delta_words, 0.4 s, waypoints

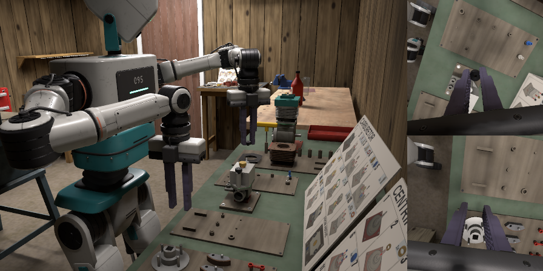R -69 385 732, 0 100 0, 93 0 -36, 29. L 134 318 1021, 0 100 0, 98 0 19, 18. Base. Camera 480, -1 28 96, 100 3 0

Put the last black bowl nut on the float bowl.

R right 0 L left 3 up 1 near 19 ccw 41 close 10 B500500500
